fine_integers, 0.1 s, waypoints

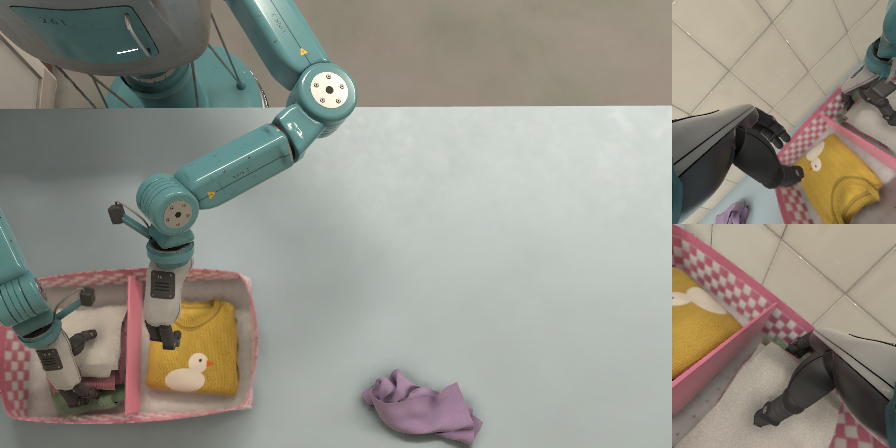R 712 -1 818, -6 13 -99, 100 7 -5, 90, tips 15 -6 124, 21 99 126, 4 99 126. L 642 175 974, 17 -2 -99, -98 8 -17, 41, tips 15 -19 124, 21 -75 125, 4 -75 125. Base. Camera 752 433 2042, -23 0 -97, 0 100 0
71200,-115,81751,-20559,-21895,-827,9046,1513,-629,12415,2145,9931,12554,376,9903,12584,64236,17479,97386,-20476,22260,-1940,4109,1520,-1857,12380,2147,-7460,12487,408,-7471,12504,0,0,0

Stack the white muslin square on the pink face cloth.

71193,-125,81701,-20596,-21821,-781,8829,1603,-443,12423,2155,9935,12552,435,9815,12512,64302,17412,97370,-20477,22262,-1935,4127,1523,-1867,12381,2168,-7548,12497,405,-7478,12500,28,4,0
